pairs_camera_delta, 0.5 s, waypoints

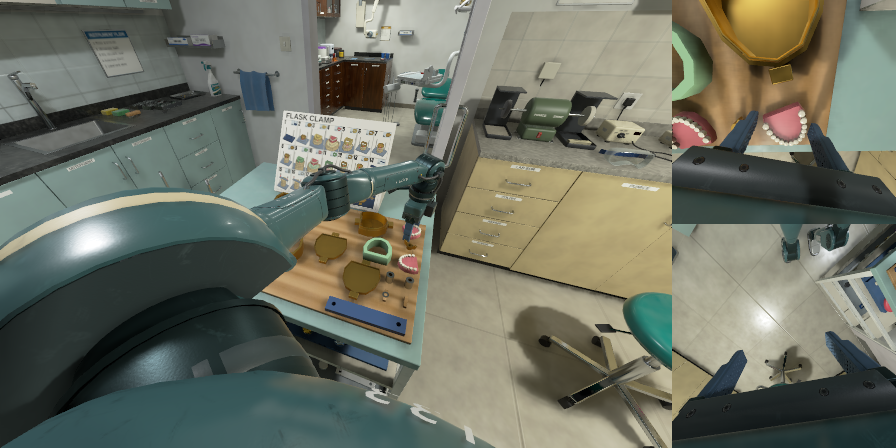R 428 174 87, 0 76 65, -64 -50 59, 110. L 233 19 729, 0 77 64, 57 -53 63, 70. Base. Head 50 40. Camera 515, 0 -76 -65

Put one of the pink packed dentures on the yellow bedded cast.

L: position x=+0 y=+0 z=+0 rotation rx=+0.0 ry=-0.4 rz=-0.3 grip=-17
